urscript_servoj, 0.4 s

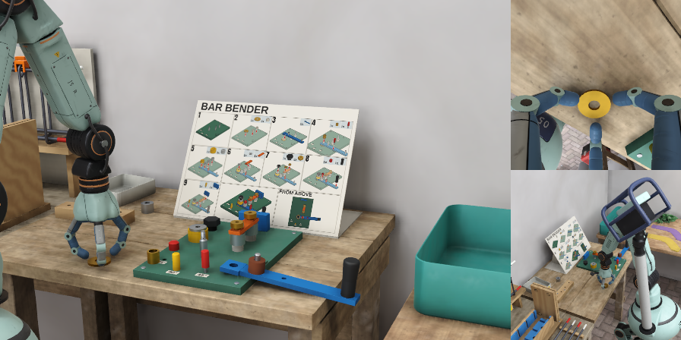R joints 13 3 144 6 23 61, 249 -64 -7, 0 0 -100, 18 -98 0, 51, tips 0 -33 135, 29 17 135, -29 17 134. Torso joints 164. Base. Camera -929 -970 570, 88 41 -26, 42 -91 -2
servoj([0.2306, 0.0516, 2.5057, 0.1090, 0.3994, 1.0644])
rq_move(163)
set_thumb([0.000, -0.033, 0.135])
set_index([0.029, 0.017, 0.135])
set_middle([-0.029, 0.017, 0.134])
set_torso([0.164])
set_base([0.000, 0.000, 0.0000])

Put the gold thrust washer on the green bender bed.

servoj([0.2301, 0.0788, 2.5099, 0.1161, 0.3667, 1.0564])
rq_move(165)
set_thumb([0.000, -0.031, 0.134])
set_index([0.027, 0.016, 0.134])
set_middle([-0.027, 0.015, 0.133])
set_base([0.000, 0.000, 0.0001])
